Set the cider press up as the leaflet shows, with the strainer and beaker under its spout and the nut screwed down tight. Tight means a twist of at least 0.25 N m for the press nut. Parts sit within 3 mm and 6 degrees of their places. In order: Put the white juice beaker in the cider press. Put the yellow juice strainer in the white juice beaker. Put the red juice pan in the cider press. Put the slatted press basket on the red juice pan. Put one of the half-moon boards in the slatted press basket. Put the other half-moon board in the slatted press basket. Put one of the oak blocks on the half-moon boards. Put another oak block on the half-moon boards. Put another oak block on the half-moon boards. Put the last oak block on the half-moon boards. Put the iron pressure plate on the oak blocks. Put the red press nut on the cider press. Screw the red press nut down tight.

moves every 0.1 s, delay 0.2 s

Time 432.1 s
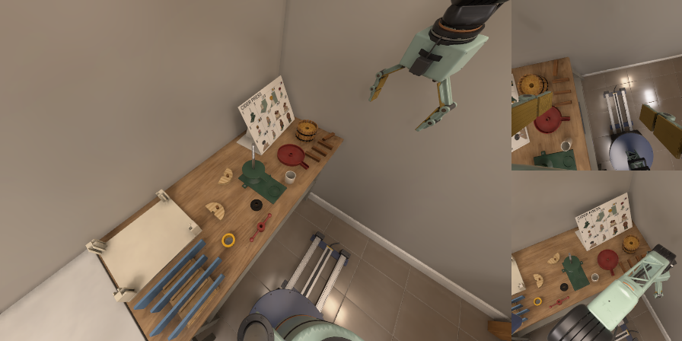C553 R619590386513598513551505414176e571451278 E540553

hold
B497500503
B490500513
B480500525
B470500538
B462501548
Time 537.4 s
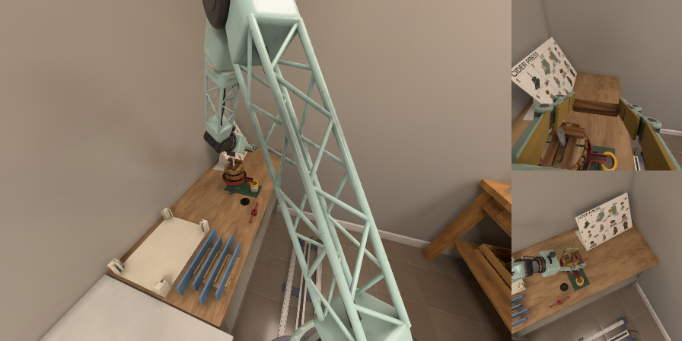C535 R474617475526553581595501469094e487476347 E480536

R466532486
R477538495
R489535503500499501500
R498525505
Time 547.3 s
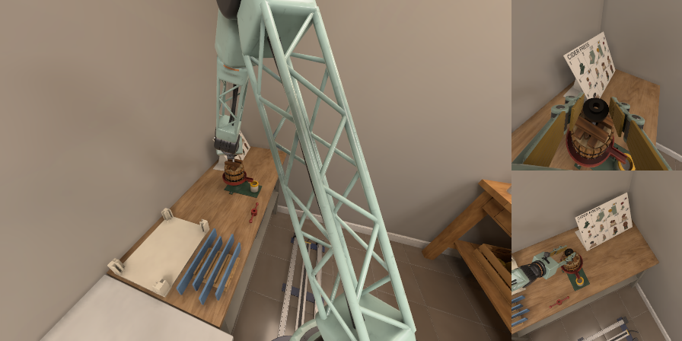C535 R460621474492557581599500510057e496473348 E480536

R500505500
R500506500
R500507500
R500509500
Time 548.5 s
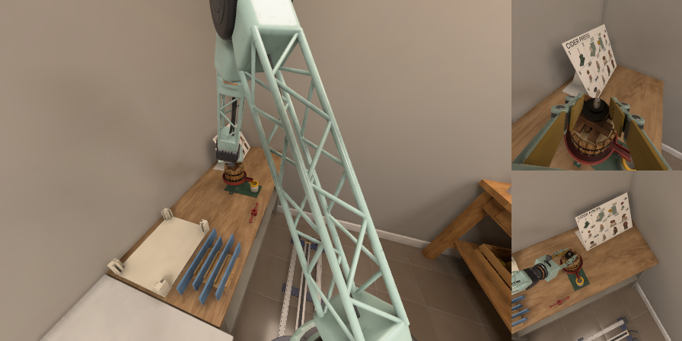C535 R460633474492557582599500510057e492481356 E480536

hold
hold
R500501500500500500513
hold
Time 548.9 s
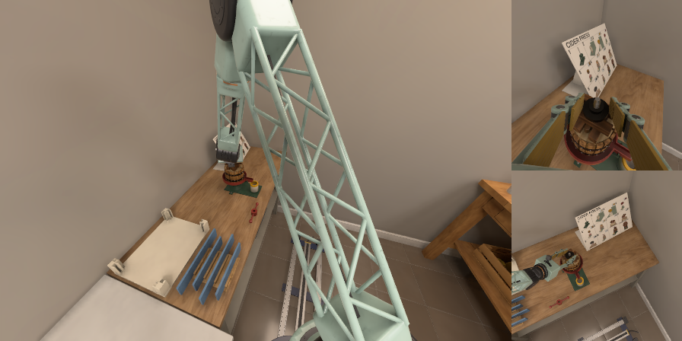C535 R460633474492558581600501510057e492480356 E480536

hold
hold
hold
hold
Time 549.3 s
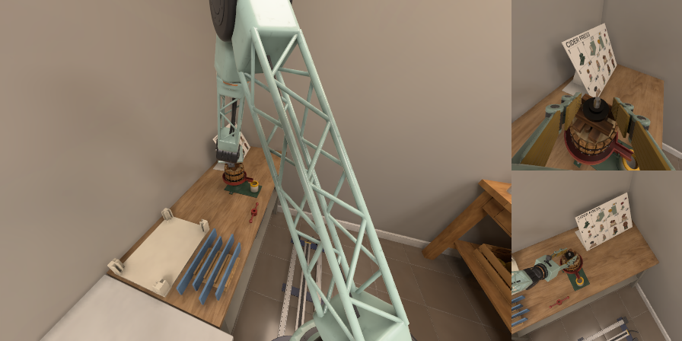C535 R460633474492558581600500510070e492481356 E480536

R501497496
R502492488
R504489477499500500488
R507492466497501500500
R512502462493503499500
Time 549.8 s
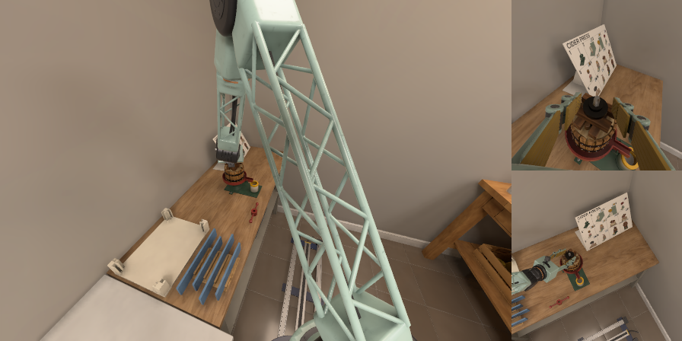C535 R461631469491558581599501510069e493477352 E480536

R519519462488505499500
R522529466484506499500
R521529470482507499500
R518526472482507499500
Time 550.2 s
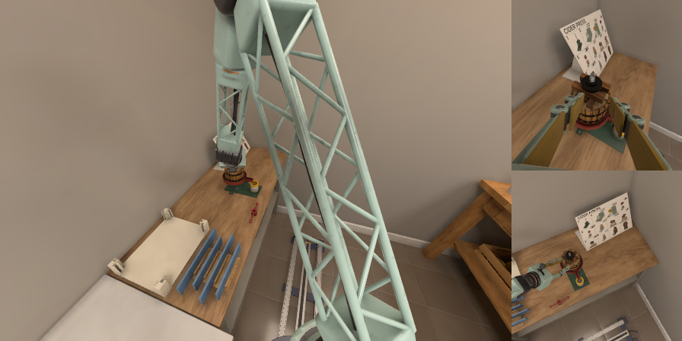C535 R468636453496569572600501504058e496472346 E480536

R515522477484505500500
R512517482486504500500
R510514485488504500500
R509513487489504500500
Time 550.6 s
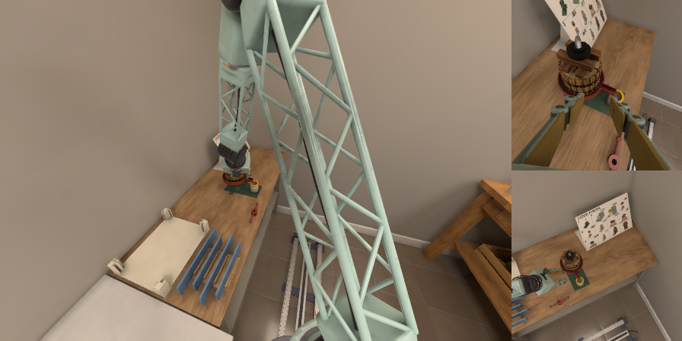C535 R475645443502583556600501496058e498471346 E480536

R509513488491504500500
R507512489492503501500
R507511489492503501500
R508511489492503501500
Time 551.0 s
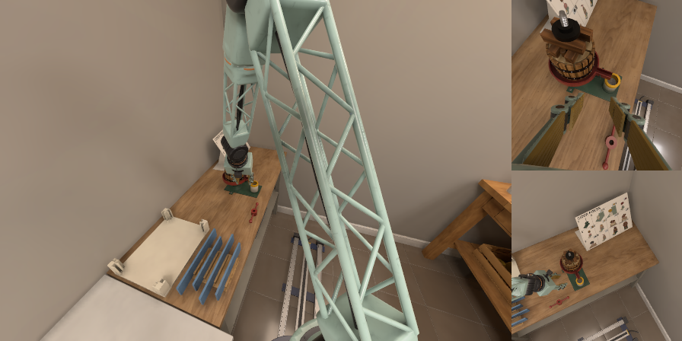C535 R478650438504589545600501491058e500472348 E480536

R507511489492502501500
R507512489492502501500
R507512489492503501500
R507513489492503501500
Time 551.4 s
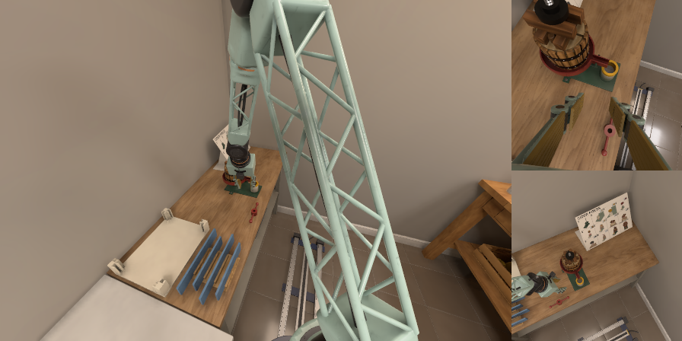C535 R481655434504594534599501487058e502473351 E480536

R509515487491503501500
R510517485490503501500
R509518485490504502500
R511524481488504503500
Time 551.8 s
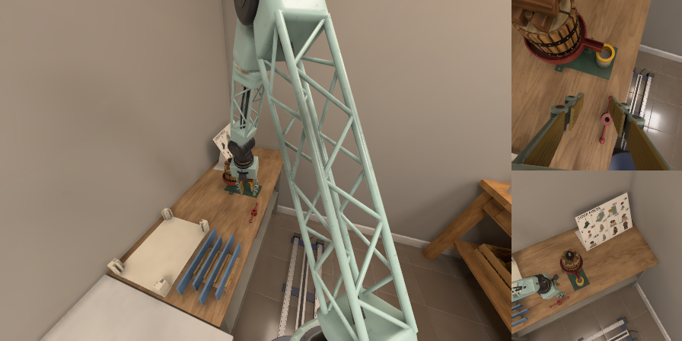C535 R485661428504597522598500482058e503476355 E480536

R515532476485505504500
R515532478487505503500
R511525484491503502500
R506513490495501502500
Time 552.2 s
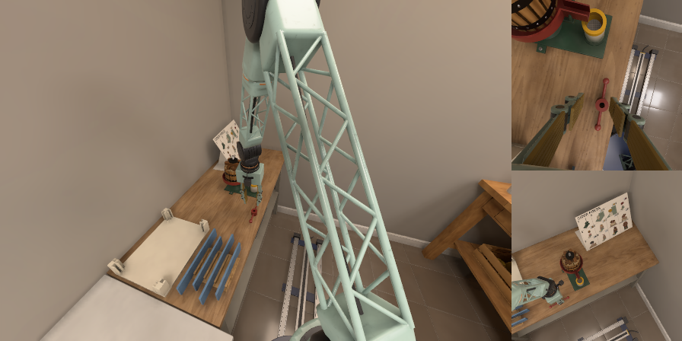C535 R490672420501600506597500476058e506481362 E480536

R503505497
hold
hold
R500509500
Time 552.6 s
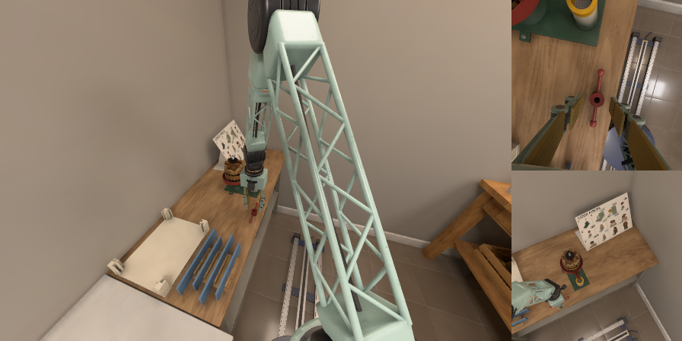C535 R493677417499600500597501474058e508486368 E480536

R501517500500501500500
R501519500
R500514500
R500508500
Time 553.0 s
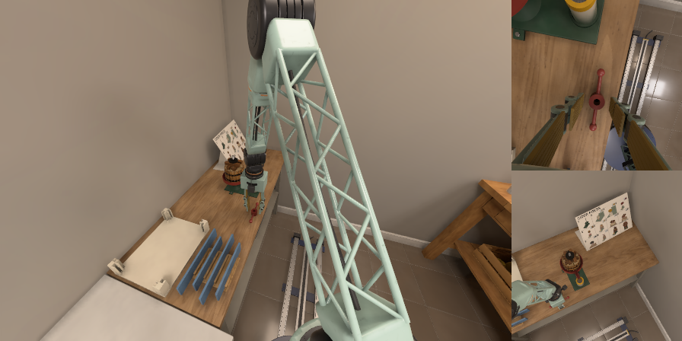C535 R493683417499600499596500473058e507490372 E480536

R500503500
hold
R500499500500500500460
R500500500500500500460
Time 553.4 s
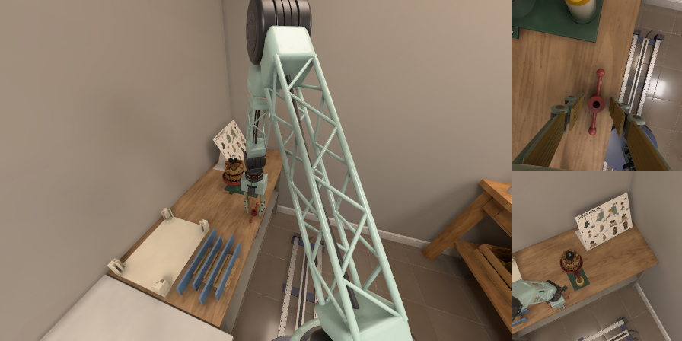C535 R493685417499600500596501473058e507491374 E480536

R500500500500500500460
R500500500500500500460
R500500500500500500460
hold
